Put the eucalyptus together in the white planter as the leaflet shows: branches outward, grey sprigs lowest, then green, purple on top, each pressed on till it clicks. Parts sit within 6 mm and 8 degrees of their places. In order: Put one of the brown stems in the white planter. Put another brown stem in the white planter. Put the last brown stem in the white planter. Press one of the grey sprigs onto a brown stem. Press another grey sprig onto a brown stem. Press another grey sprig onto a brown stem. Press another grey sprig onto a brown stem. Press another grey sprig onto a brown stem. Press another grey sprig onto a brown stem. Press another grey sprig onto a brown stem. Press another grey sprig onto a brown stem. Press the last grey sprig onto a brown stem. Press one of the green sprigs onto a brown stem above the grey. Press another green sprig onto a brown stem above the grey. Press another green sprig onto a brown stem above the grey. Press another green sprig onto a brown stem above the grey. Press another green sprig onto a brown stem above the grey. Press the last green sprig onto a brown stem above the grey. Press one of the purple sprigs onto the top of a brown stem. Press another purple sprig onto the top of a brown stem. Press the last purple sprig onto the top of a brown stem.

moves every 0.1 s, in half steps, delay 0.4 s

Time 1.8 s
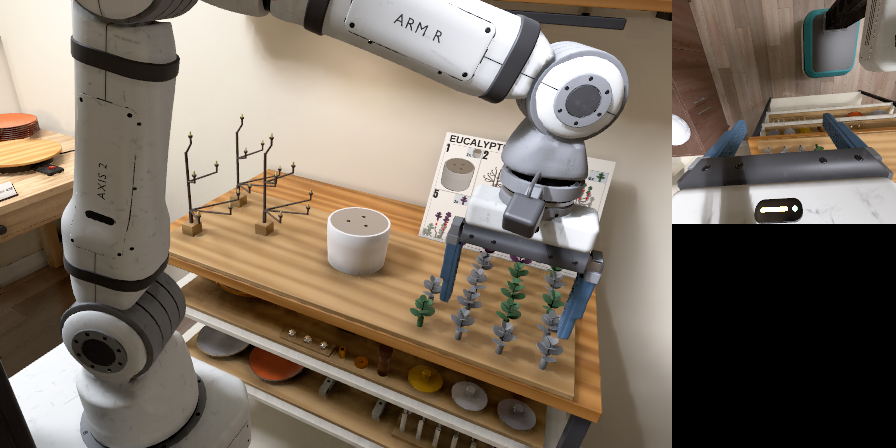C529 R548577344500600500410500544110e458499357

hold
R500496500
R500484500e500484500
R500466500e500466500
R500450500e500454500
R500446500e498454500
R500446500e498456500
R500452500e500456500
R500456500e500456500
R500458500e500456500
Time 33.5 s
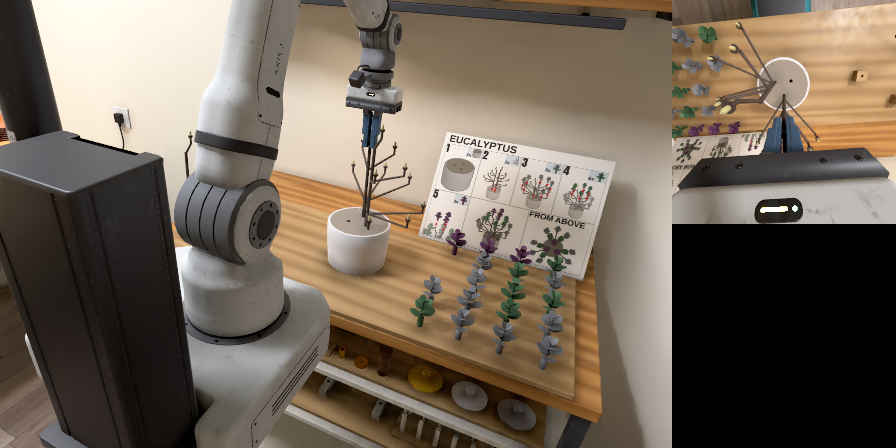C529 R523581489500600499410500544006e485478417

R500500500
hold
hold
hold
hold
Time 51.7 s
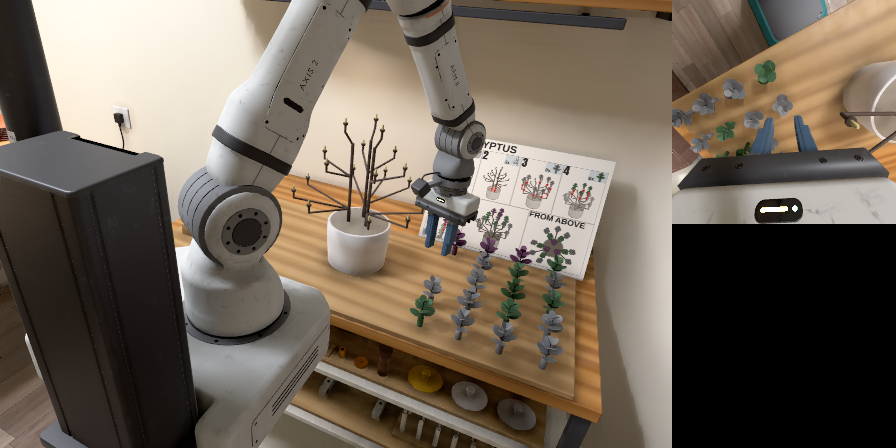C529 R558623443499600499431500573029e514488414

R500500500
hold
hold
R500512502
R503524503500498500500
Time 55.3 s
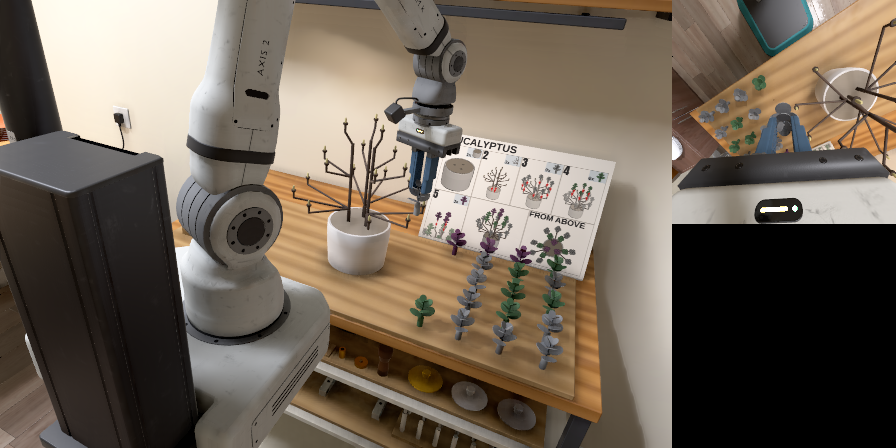C529 R540582446500600500441500581019e480473396

R404458563500524502500
R409468574500526502500
R415478583500526502500
R422490592500526502500
R428498600500526502500
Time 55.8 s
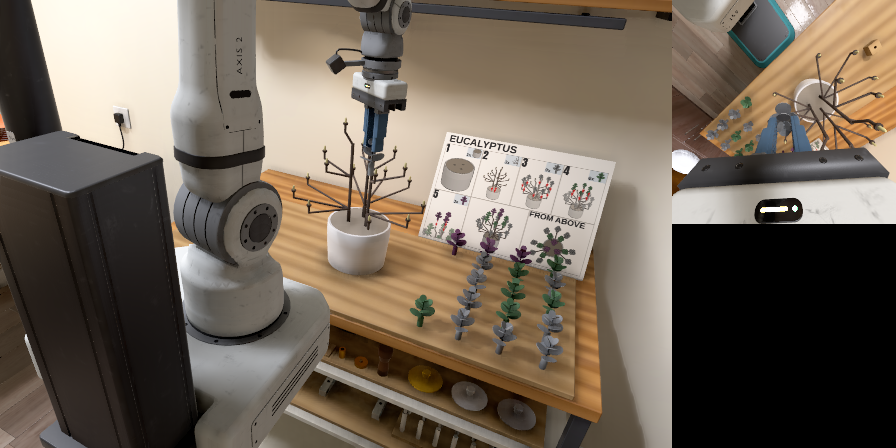C529 R516568457500600499457501590019e469472387

R436510607502524501500
R444522609502524501500
R455540602502522501500
R465556593500520502500
R477572572502514500500
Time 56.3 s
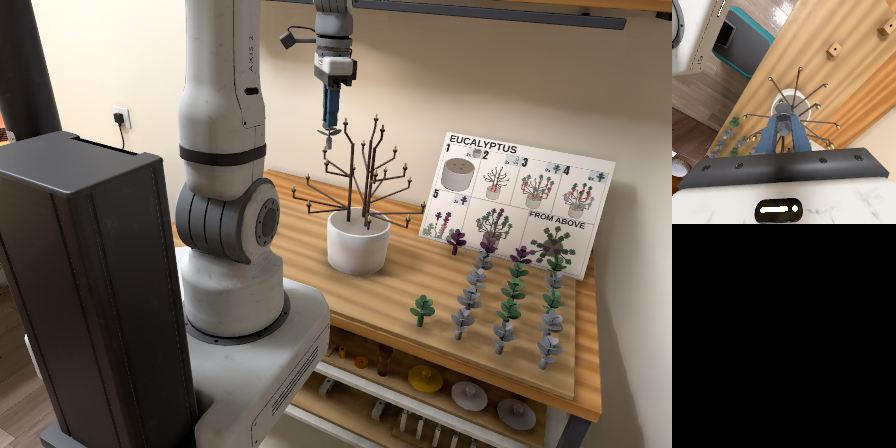C529 R497565479500600499478501598019e471472397

R487580547502508500500
R493574522
R498560509
R499536504
hold
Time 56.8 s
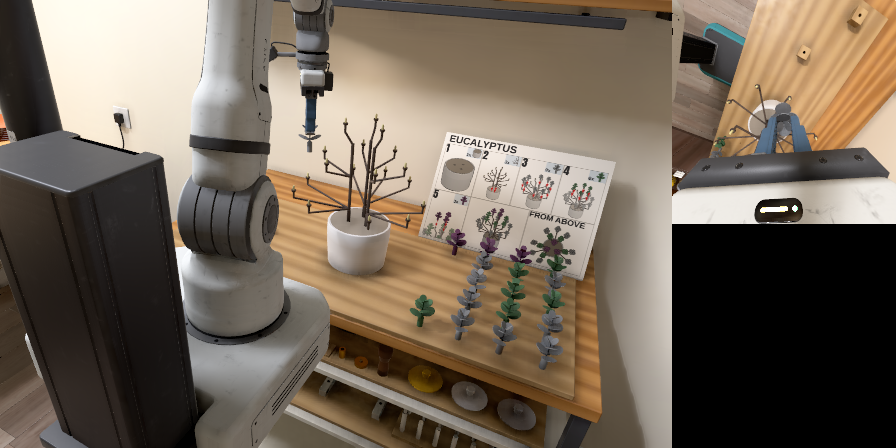C529 R489579499500600500492500600019e474477418

R500500500
hold
hold
R500502500
R502504500
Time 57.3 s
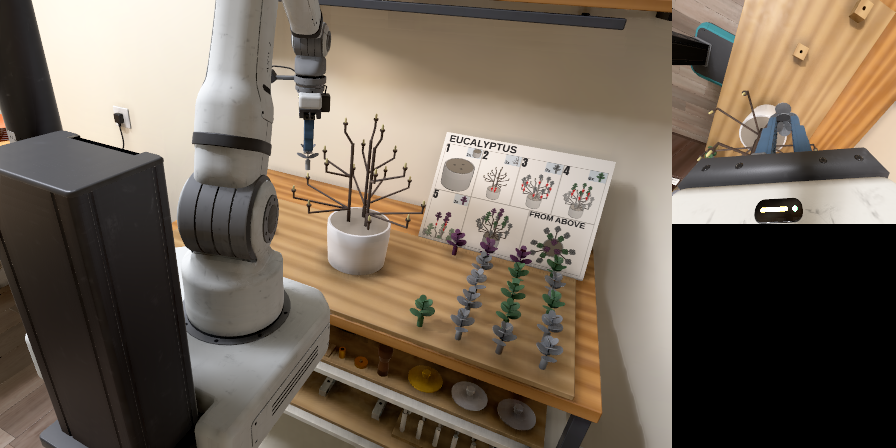C529 R488587500500600500492500600019e474479422

R502506500
R502508500
R500512500
R500512498
R500512500
R500512500
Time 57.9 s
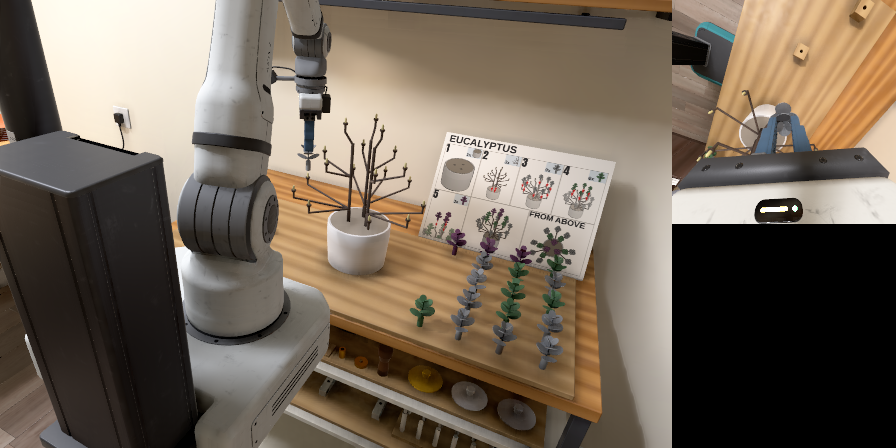C529 R489588500500600500492500600019e475479423

R500512500
R500512500
R500510500
R500512498
R501516498
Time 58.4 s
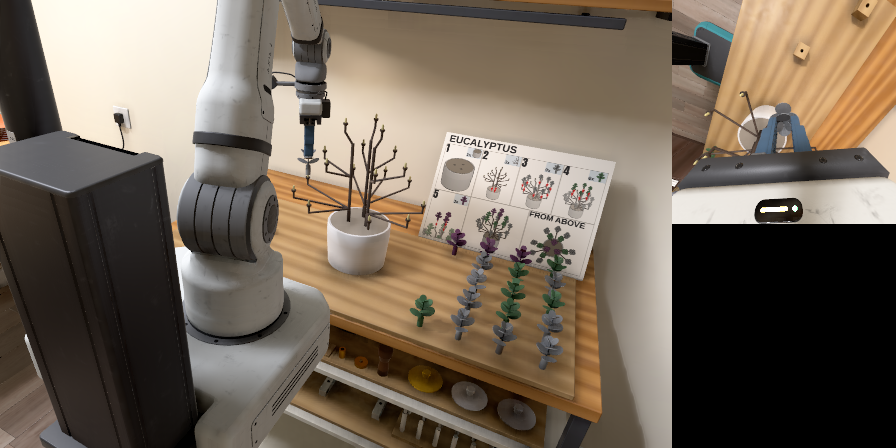C529 R489591500500600500492500600019e475480425

R501520498
R503522497
R501498498
hold
R501500498500500500500
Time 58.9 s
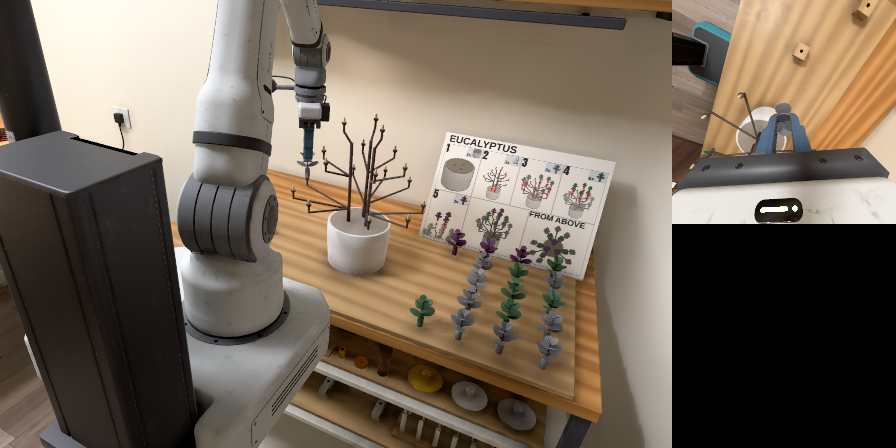C529 R488593501499600501493499600019e475480425

hold
R502502500
hold
R500500500500500500500
hold
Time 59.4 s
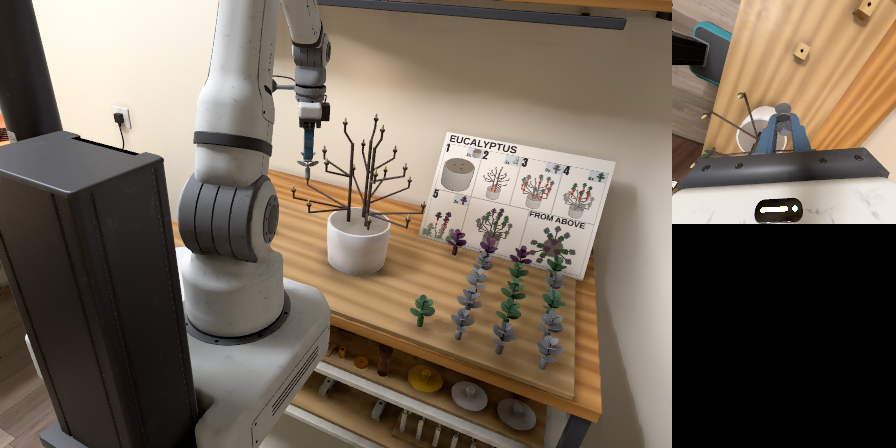C529 R488592500500600501492499600019e475480425

hold
hold
R500500500
hold
hold
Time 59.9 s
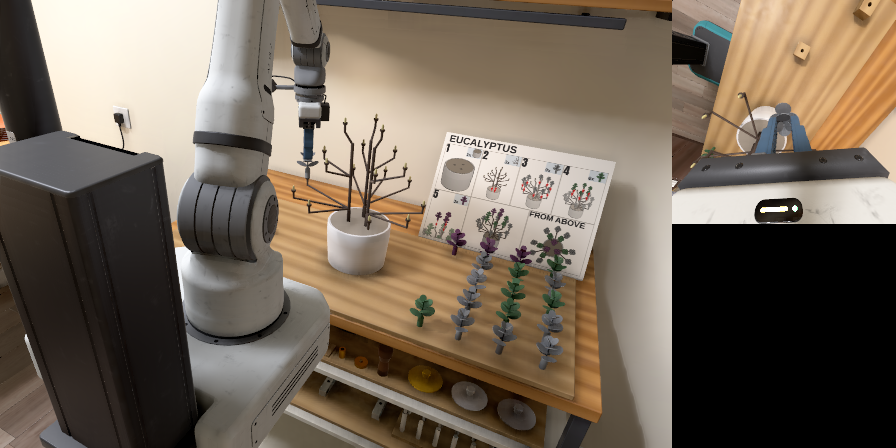C529 R488592500500600500492500600019e475480425

hold
R500500500500500500510
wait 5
R502476500
R504450499
R513428501
R524424504
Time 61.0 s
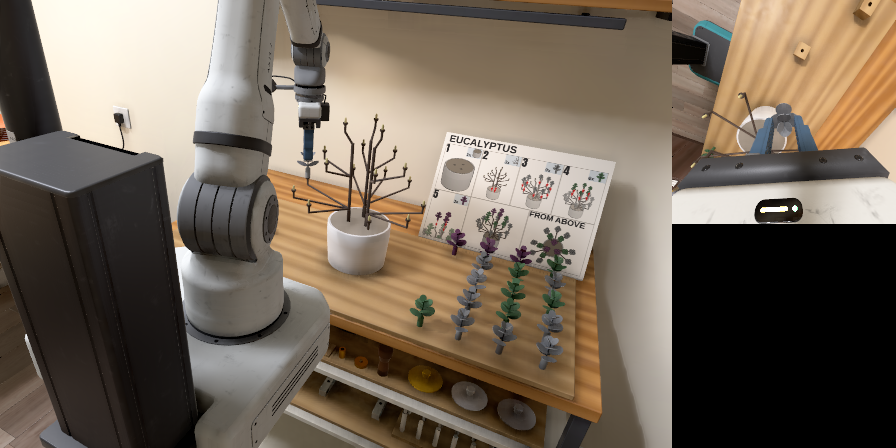C529 R488592500500600500492500600029e475480425

R549428515
R571442520
R592460521500498500500
R603478518
R611494514500498500500
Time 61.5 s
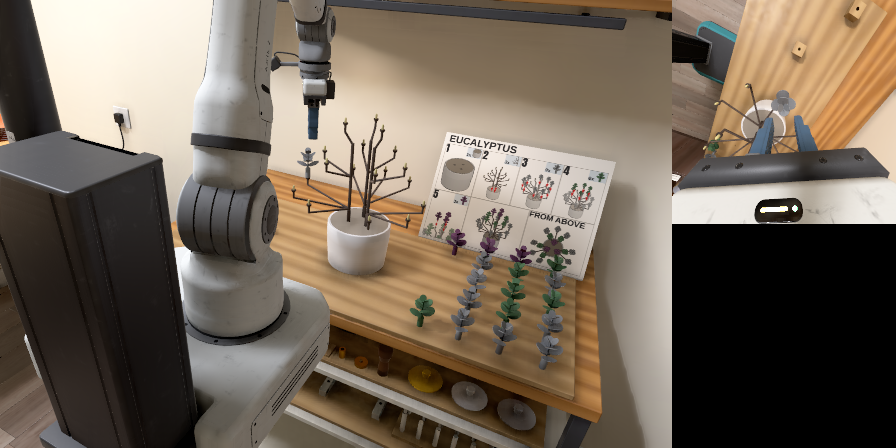C529 R493576502500600501492499600029e475478419

R613504509
R614516503500498500500
R610524495
R608532488500498498500
R604536480500498498500
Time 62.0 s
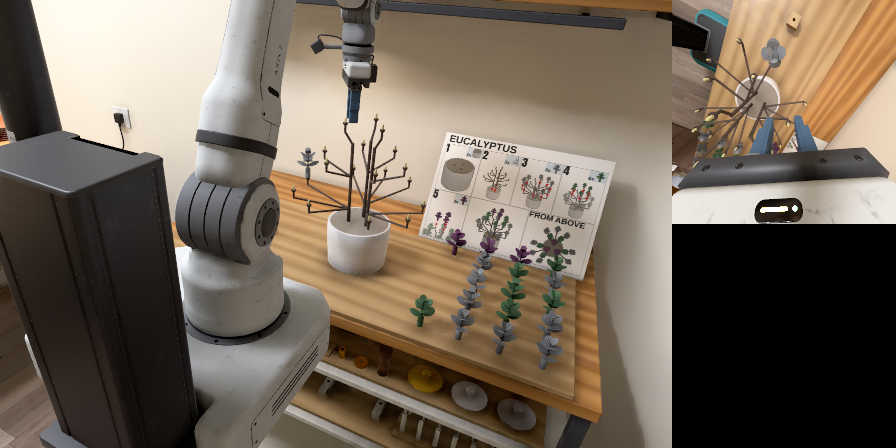C529 R519571506499600500491499600029e485481425

R602542473
R599548467500498500500
R594552464
R589556459500498498500
R584560455500498498500
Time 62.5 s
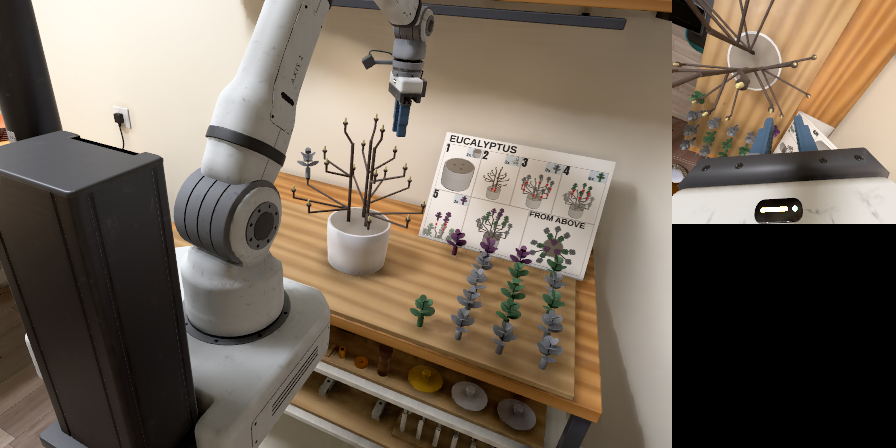C529 R546579503499600500489500599029e498488430

R580562449
R575566446500498500500
R571568445
R567572444
R562574443500498498500
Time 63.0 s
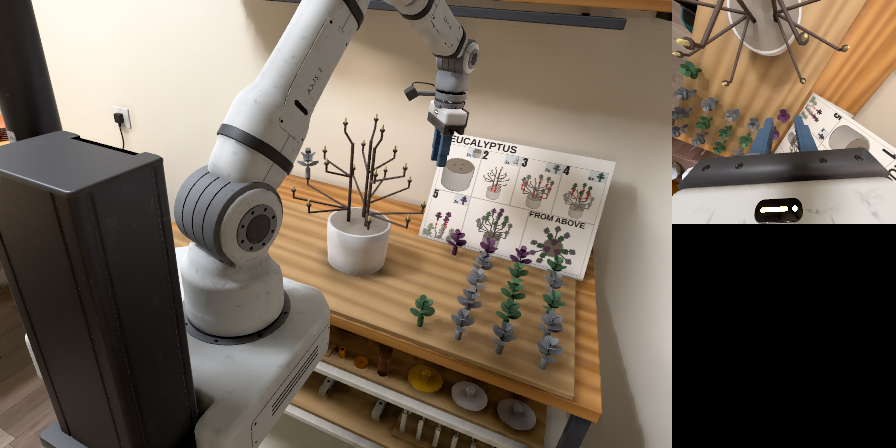C529 R568594493499600500488500599029e511494431

R555580441
R552582442
R547582447
R538576455
R525564469
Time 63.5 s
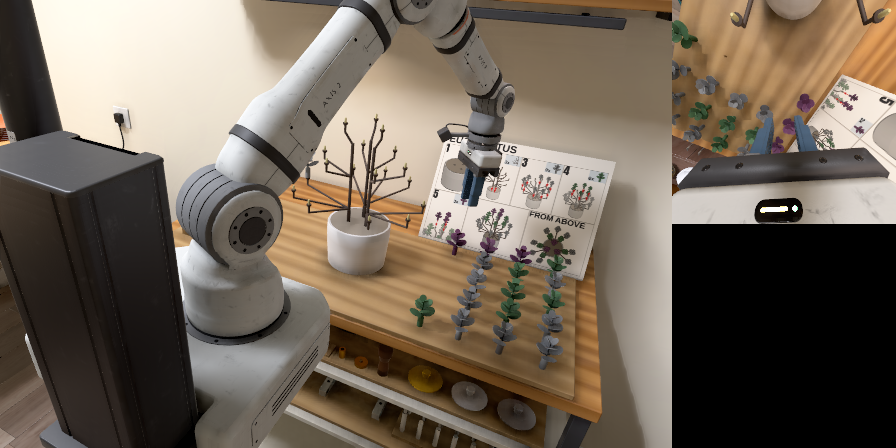C529 R586614477499600499486500599029e524503430

R514548480
R506526490
hold
hold
R500498500500498500500
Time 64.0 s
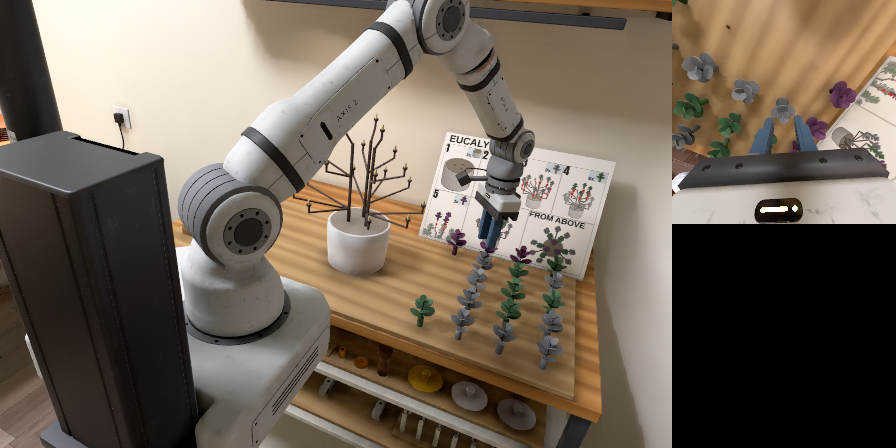C529 R593630469499600500486500599029e534511429

hold
R500500500
hold
R499506502
R499514504
R501524506
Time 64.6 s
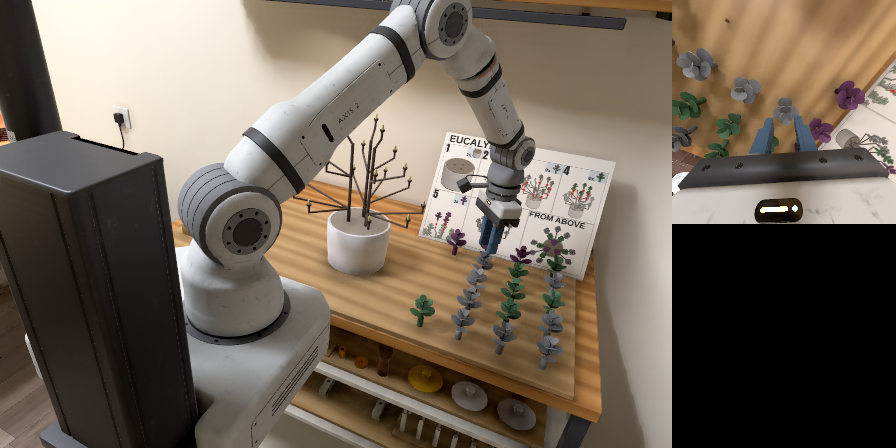C529 R594631469499600499485500599029e535512429

R501530504
R500532500
R500526498
R500516500
hold
R500502500
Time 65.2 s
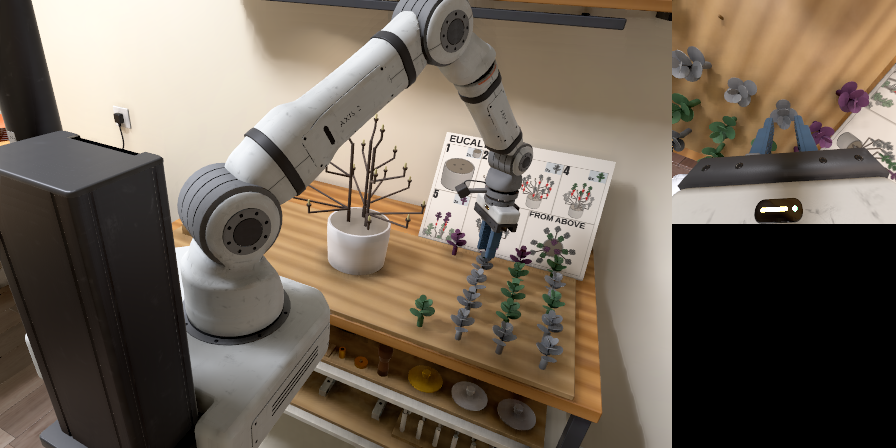C529 R594636470499600499485500599029e537516431

hold
R500500498500500500471
hold
R500500500
hold
hold
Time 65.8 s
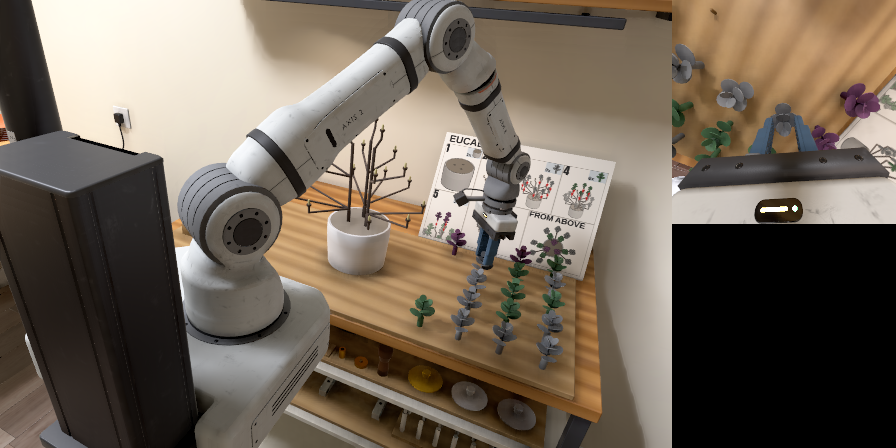C529 R594639469499600499485500599029e538517431

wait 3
R500488500
R500472498
R497446495
R489426488
R475414473
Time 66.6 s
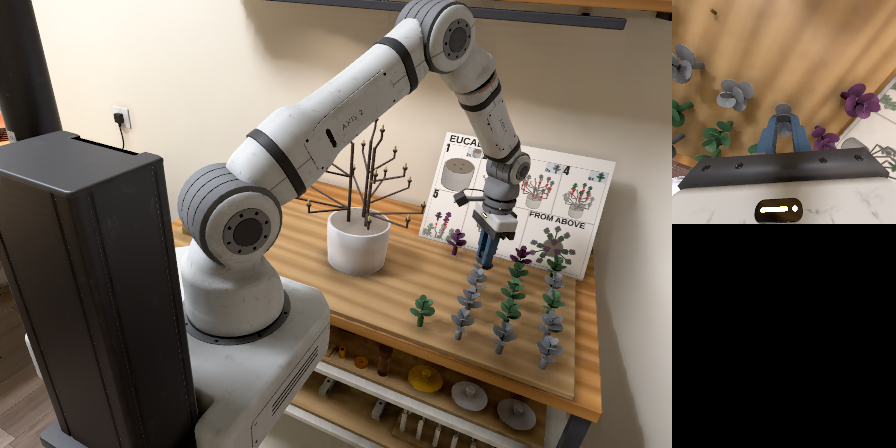C529 R594639470499600499485500599019e537517431

R459414459
R443422444
R433432436500502500500
R423442432
R420450433
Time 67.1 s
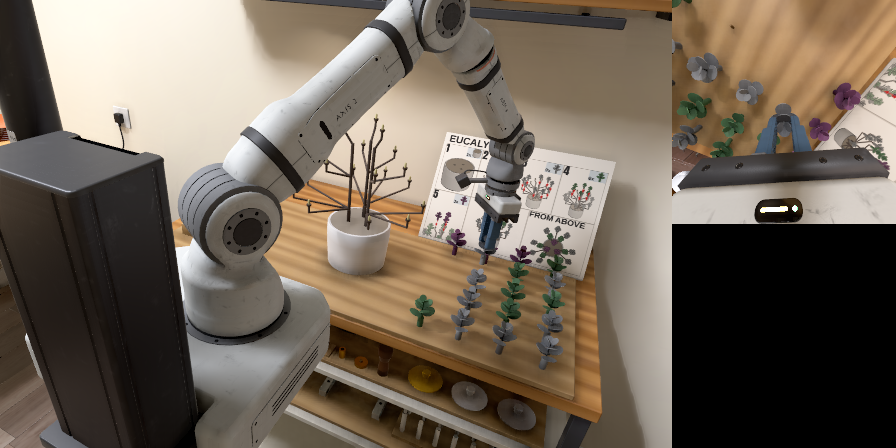C529 R591624466500600500485500599019e529504425

R414454437499502502500
R411458440
R406458447
R402460452500502500500
R398460461
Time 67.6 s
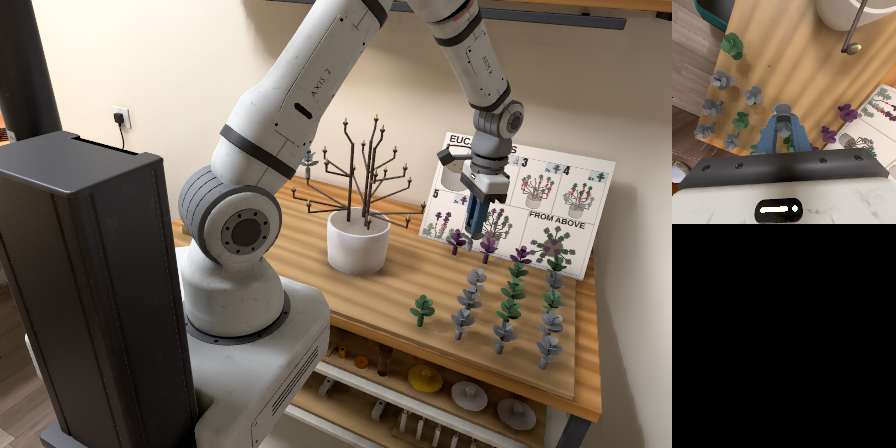C529 R571607448500600500486500599019e512486412

R394462471499502502500
R393462483499502502500
R390464498499504502500
R390468513
R391472525500502502500
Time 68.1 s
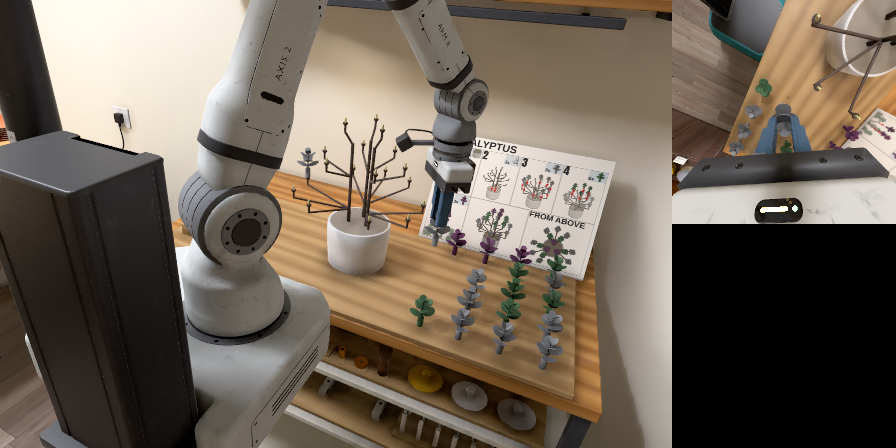C529 R549598438500600500488500599019e489475399

R397476540500502502500
R400478554
R405482567500502502500
R409486574
R417490582500502502500
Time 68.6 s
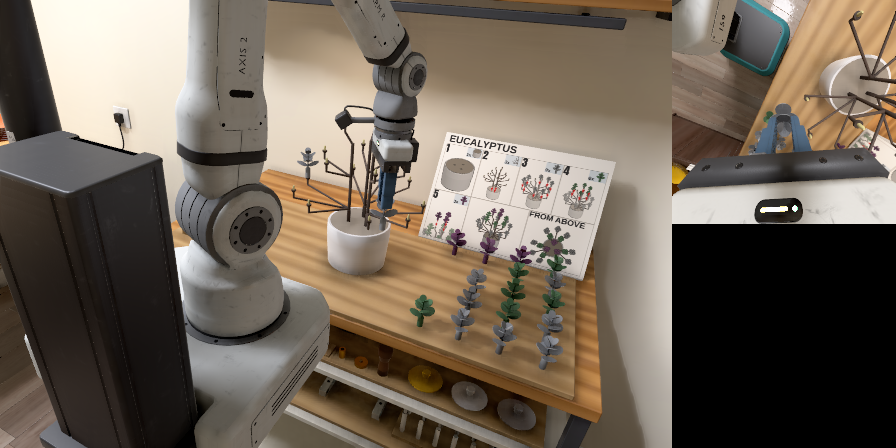C529 R522590439500600500490500600019e470472388

R421492588
R427496594500502502500
R431498595502502501500
R439500593502502501500
R445502588
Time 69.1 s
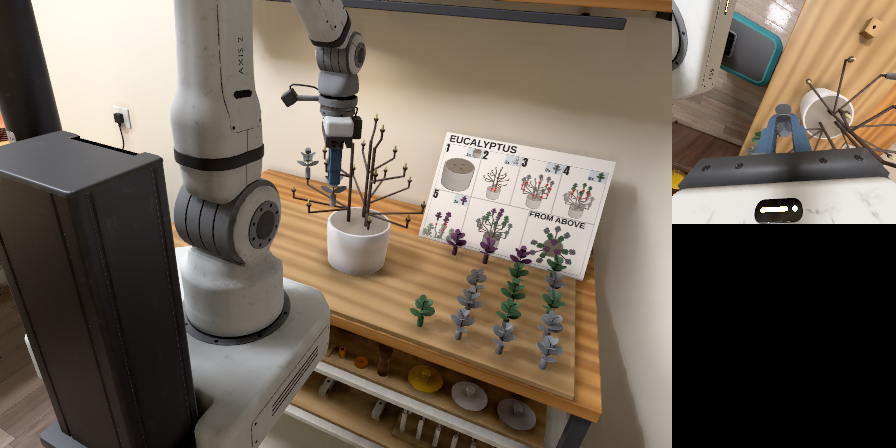C529 R498586458500600499492501600019e469472389

R461508567500502502500
R476514543
R489512521
hold
hold
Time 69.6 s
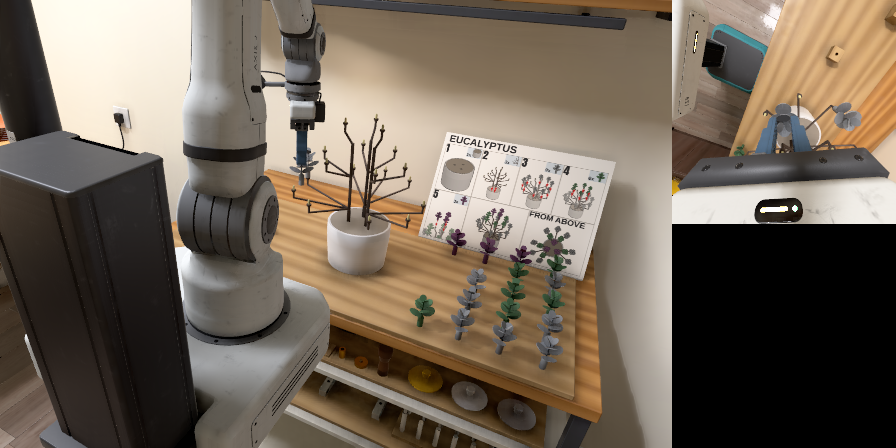C529 R484586477500600499493501600019e471473404

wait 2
R500502500
R498504500
R498508500
R500510500
R500512500
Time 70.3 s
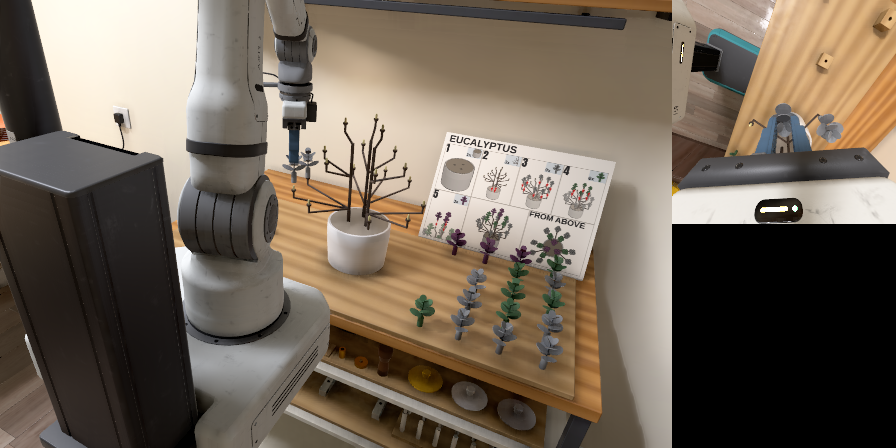C529 R482588481499600500494500600019e471474407

R500512500
R500512500
R500512500
R500512500
R500512500
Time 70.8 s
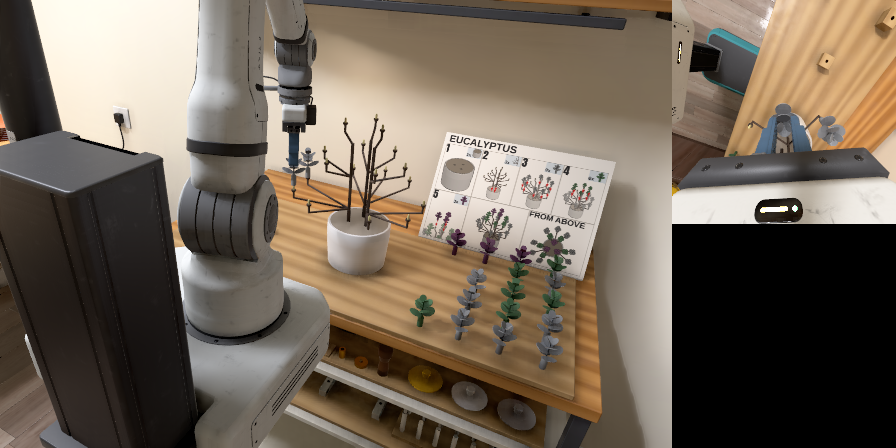C529 R481590481499600500494500600019e471474409

R500512498
R500516500
R502518500
R500500502
R502498500
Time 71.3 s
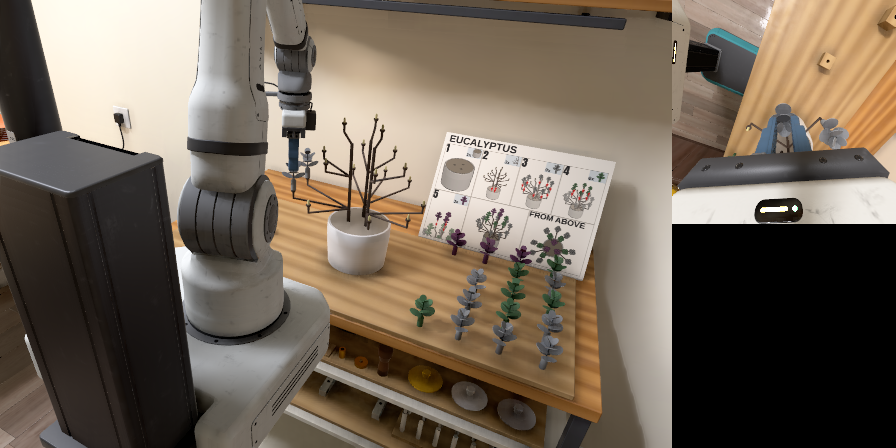C529 R481592481499600500494500600019e471475410

hold
hold
hold
hold
R500500500500500500500
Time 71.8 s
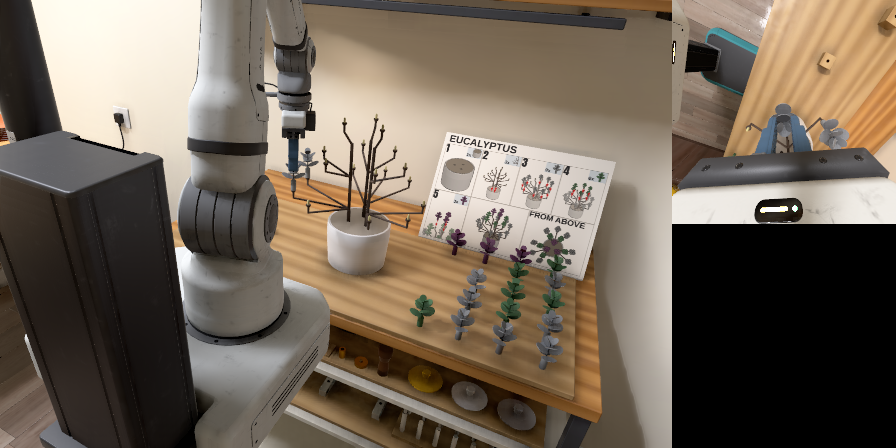C529 R481592481500600500494500600019e471475410

hold
hold
hold
R500500500
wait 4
R500500500500500500510
hold
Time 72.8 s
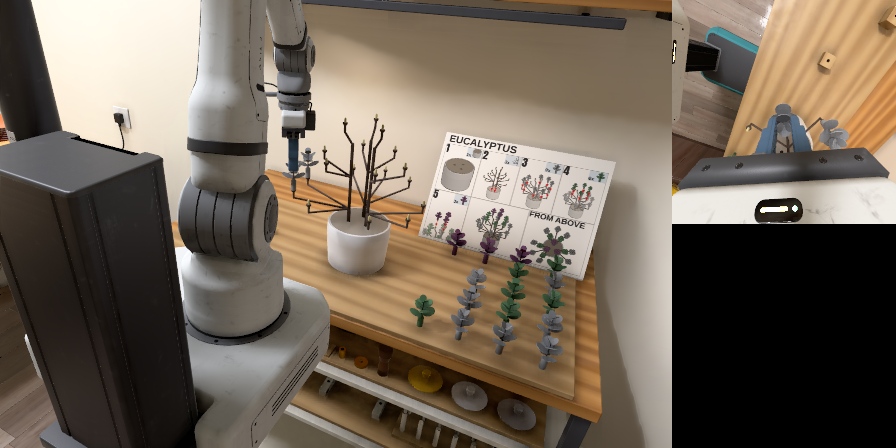C529 R481592481500600500494500600019e471475410

hold
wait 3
R500478500500500502500
R501456498
R506448492
R512456483500498500500
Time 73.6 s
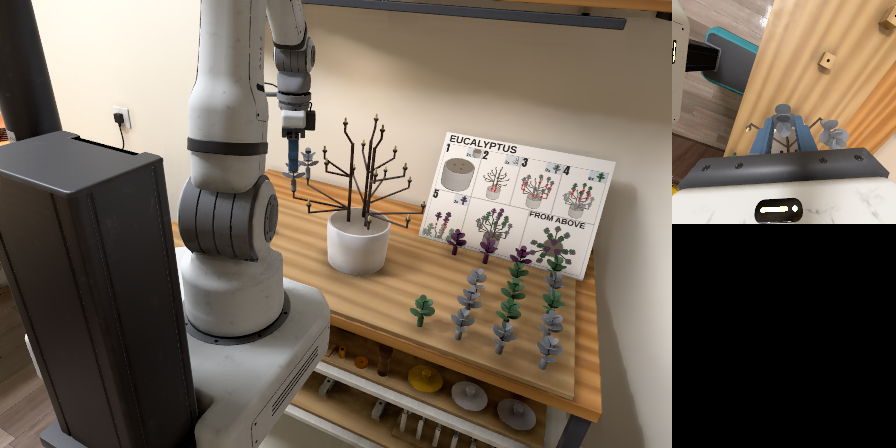C529 R481592481500600500494500600029e471475410

R528466462500492500500
R545472439500488500500
R560478419500484500500
R569486413500484498500
R575500413498482499500
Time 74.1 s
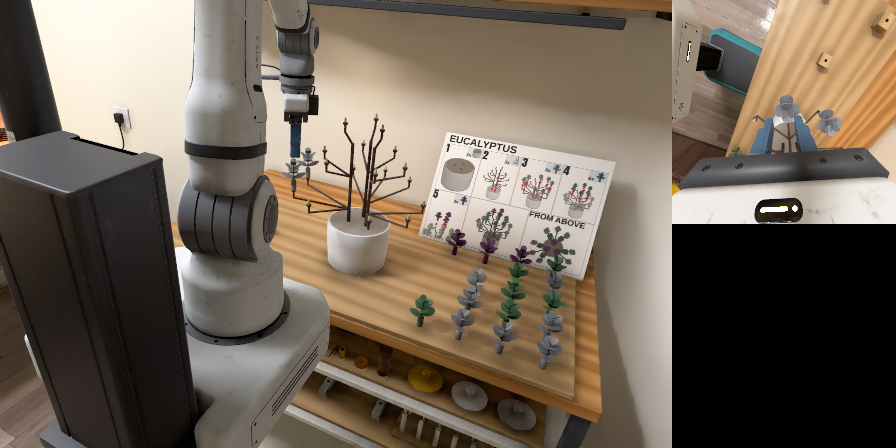C529 R484582478499600500492500600029e470473401

R576514417498482499500
R577532421498482500500
R576546425500484498500
R577554429500484498500
R578558433500484498500
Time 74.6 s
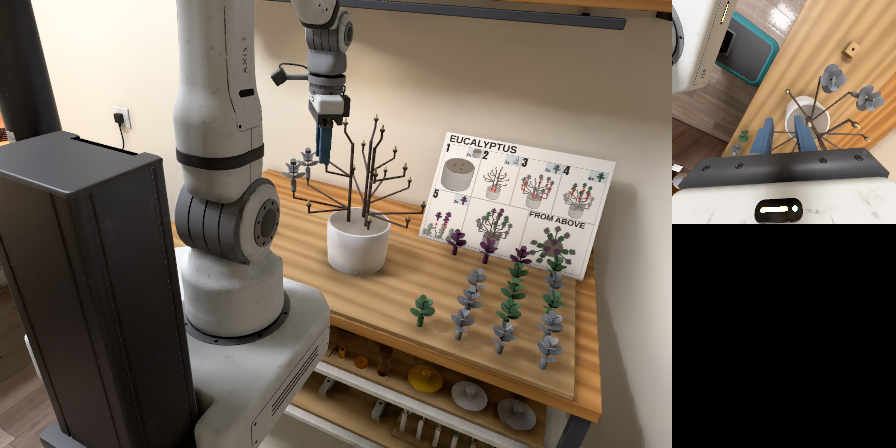C529 R501580458499600500478500597029e468472386

R579560435498484499500
R580560439498484499500
R582560441500484498500
R585560442500484498500
R587560443500484498500
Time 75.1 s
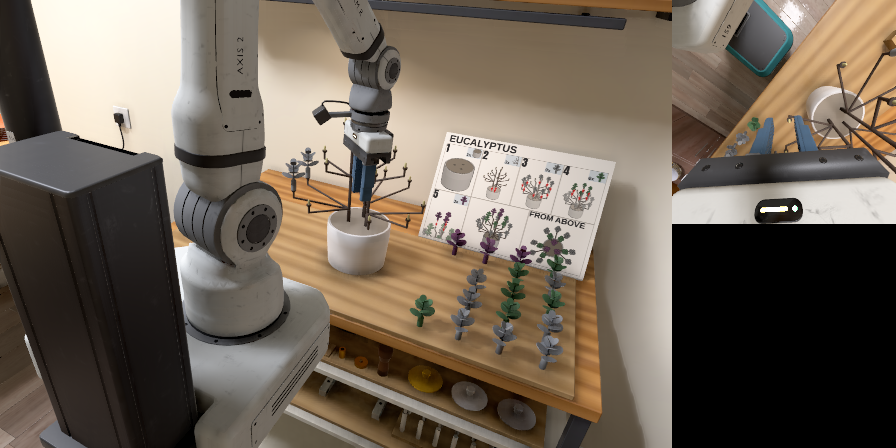C529 R523594439499600500463500593029e473472391

R588558447498482499500
R590556449500482498500
R593556450500484498500
R595556452500484498500
R596554456498484499500
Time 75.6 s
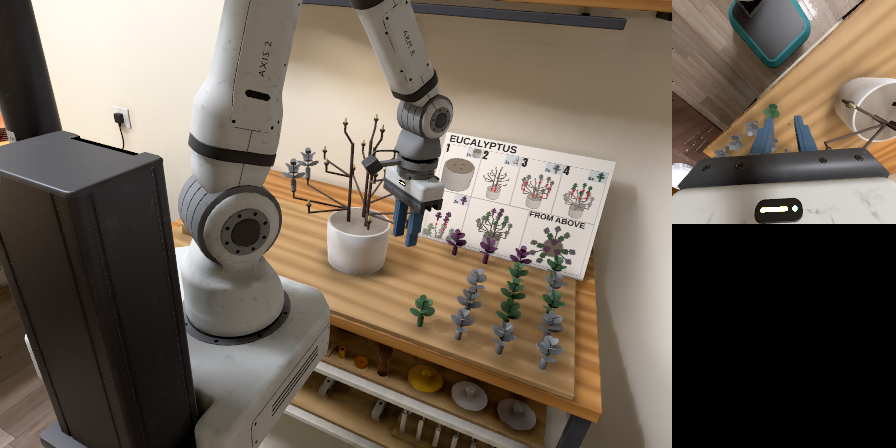C529 R542607426499600500451500587029e492476399

R597552459498484499500
R600550461500484498500
R596548464500484498500
R589544468500486498500
R571536478500488498500
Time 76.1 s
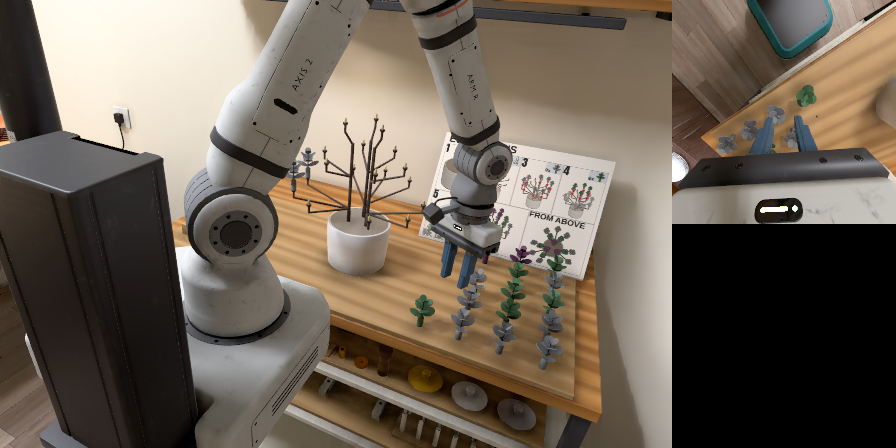C529 R567622414499600499438500579029e515485400

R550528486500492498500
R527516491
hold
hold
hold
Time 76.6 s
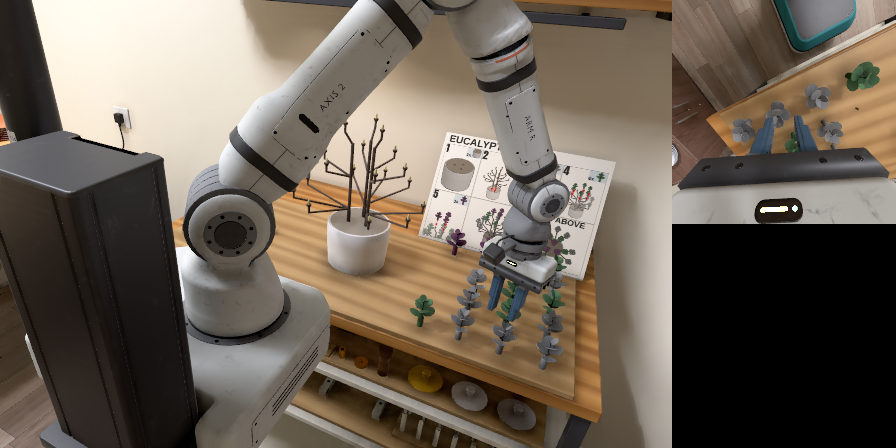C529 R584630409499600499431500572029e532496398

R500508502
R500518502
R500528502
R500532502
R500530500
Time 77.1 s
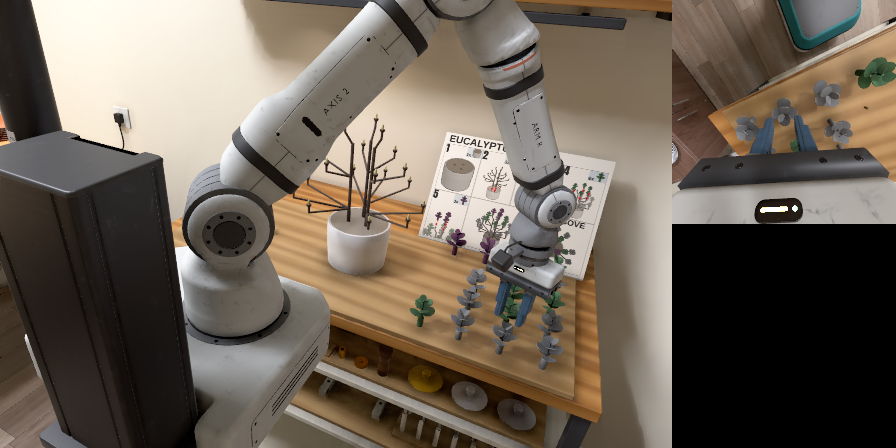C529 R586632408500600499431501572029e533497398

R500522500
R500512500
R500504500
hold
R500500500500500500471
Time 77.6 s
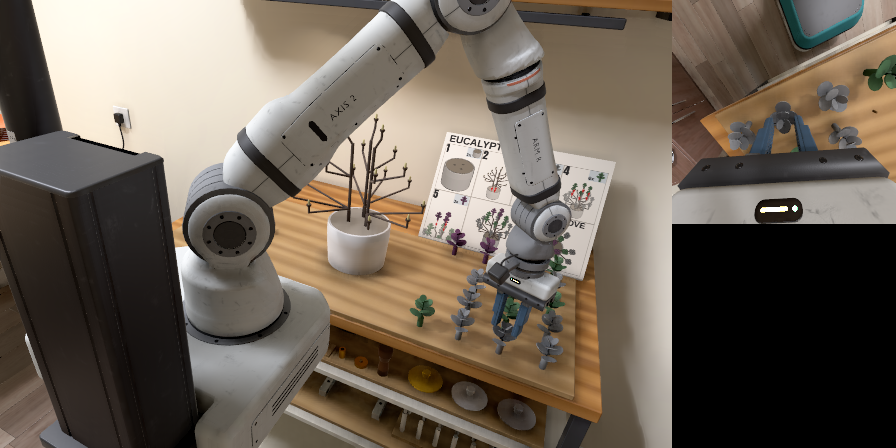C529 R586639408500600499431501572029e537501399

hold
hold
hold
hold
hold
R500488500
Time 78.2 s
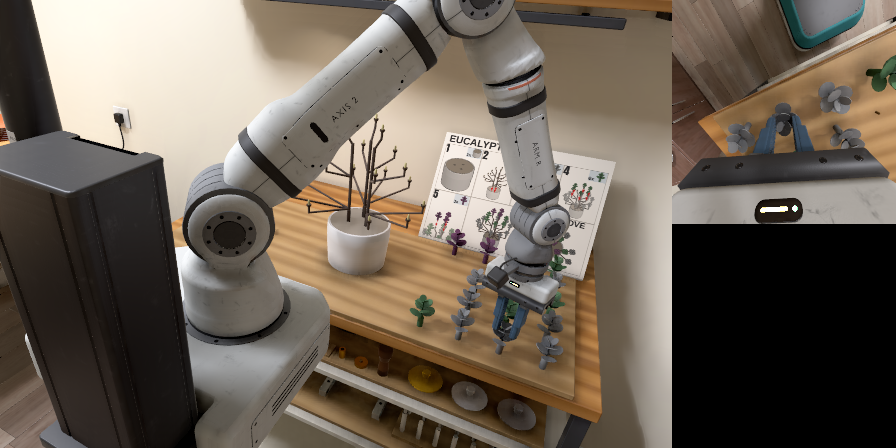C529 R586639408500600499431501572020e538501399

R498472500
R497454511
R494442526500498500500
R490430550500496502500
R484424568500494502500
R480422579500494500500
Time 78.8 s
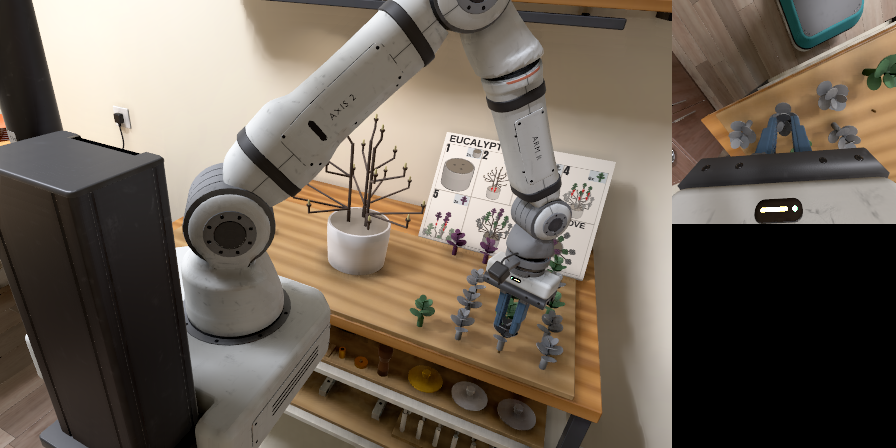C529 R585633410500600499431501572019e534498399

R477424582500494500500
R475424582500494500500
R473426583502494501500
R471426583502492501500
R469428582500492502500
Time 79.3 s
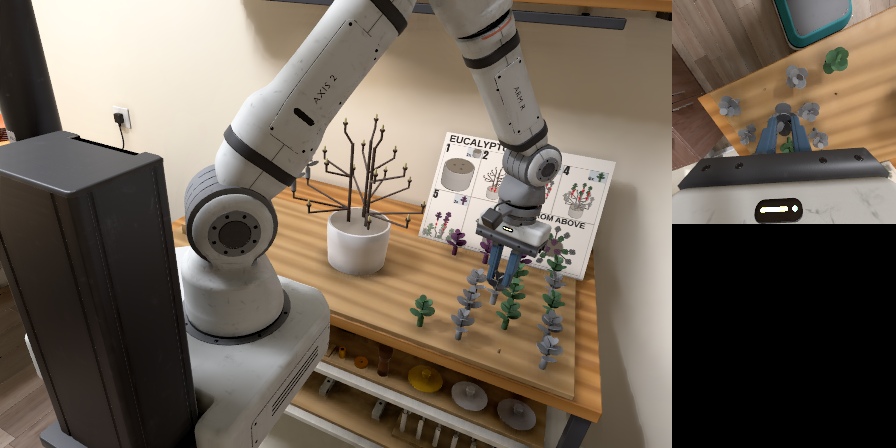C529 R581616425500600499428501569019e521489404

R465428583500494500500
R463430585500494500500
R462430586500492500500
R459434584500492502500
R457436583502492501500
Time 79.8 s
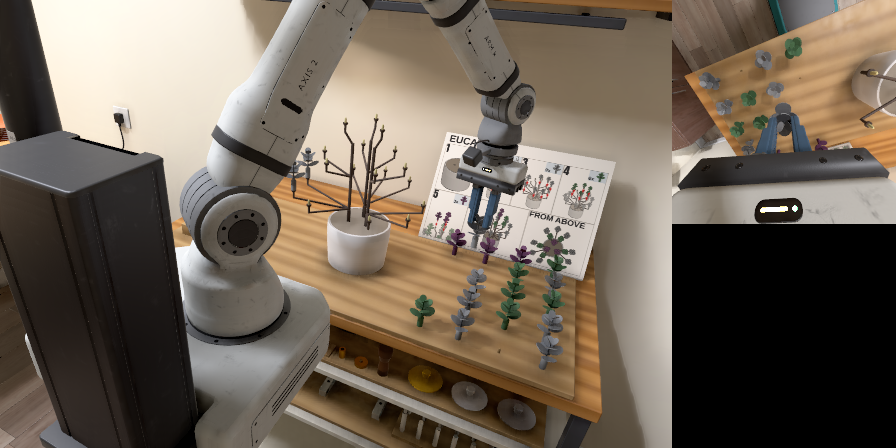C529 R573598446500600499424501565019e509484409

R455438583502492501500
R451440584500492500500
R447442585500492500500
R443448586500492500500
R441452585502492501500
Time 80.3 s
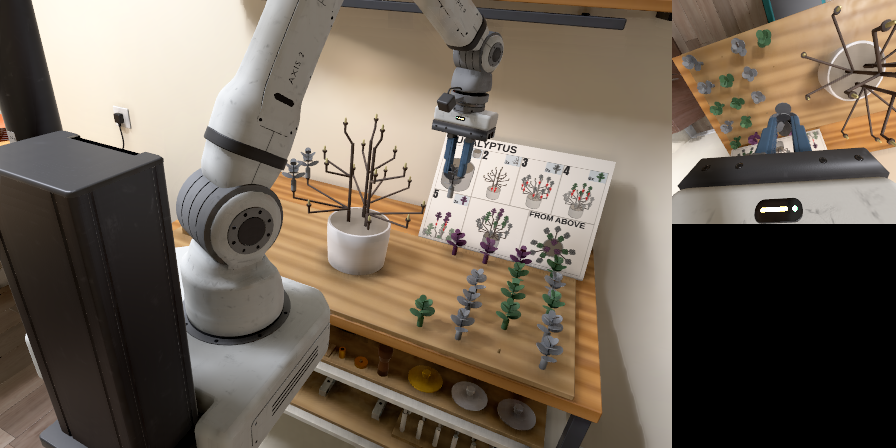C529 R563581467500600499420500559019e500481413

R437458586500492502500
R433464587500492500500
R429474586500492500500
R424484585502492500500
R423502581502492501500
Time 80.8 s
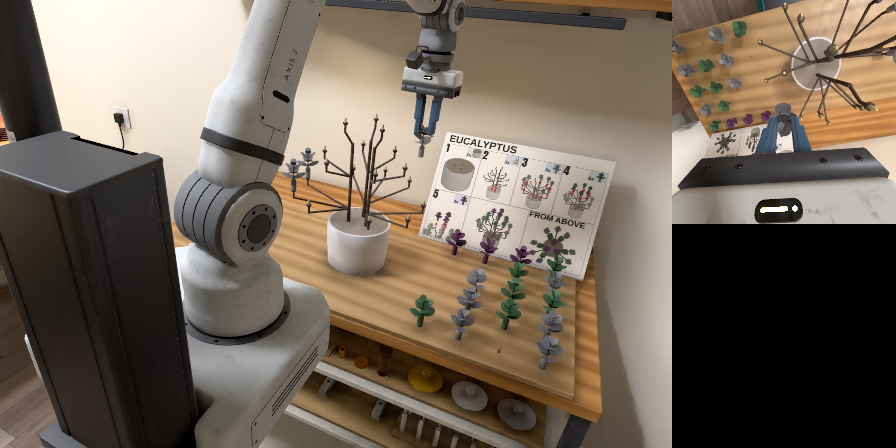C529 R548568488500600499416500554019e494481419

R423520579500492502500
R429544569500492502500
R436562559500492500500
R451578543
R466584529502496500500
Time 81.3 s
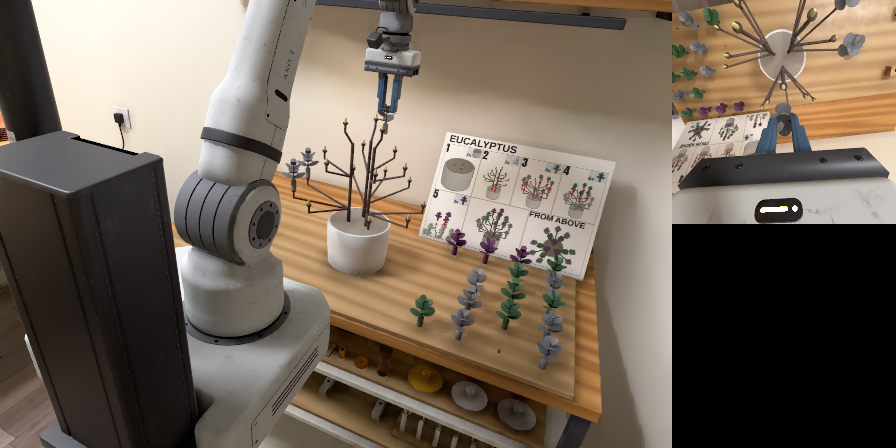C529 R529566509500600499412501548019e489484429

R481574515
R491554506
R498528500
hold
hold
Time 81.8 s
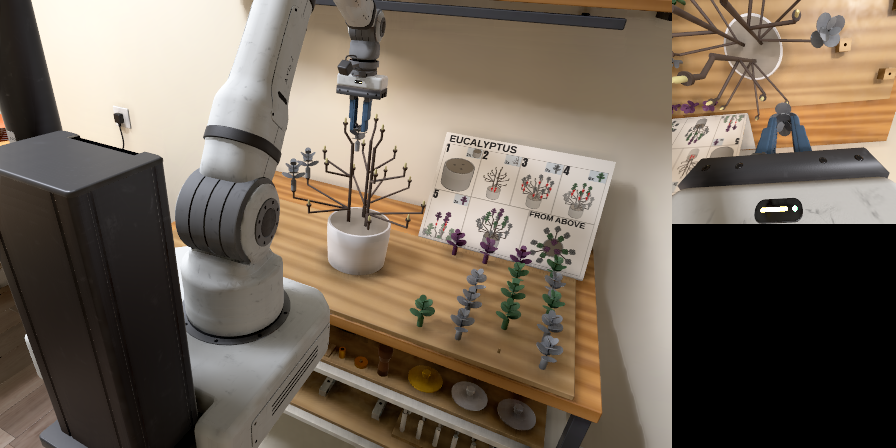C529 R517584519500600499410501544019e488489439

hold
hold
hold
R500500500
R500504500
R500506502
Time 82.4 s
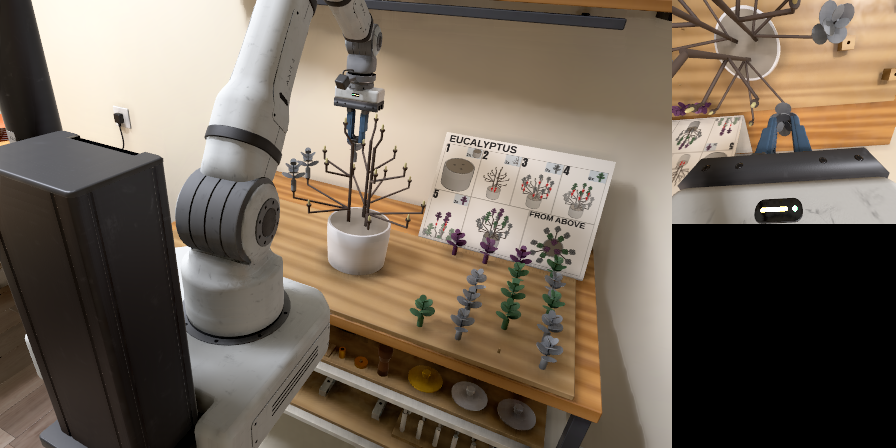C529 R517588519500600499410500544019e488490440

R500508500
R500510500
R500512498
R500512500
R500510500
R500510500
R500512500
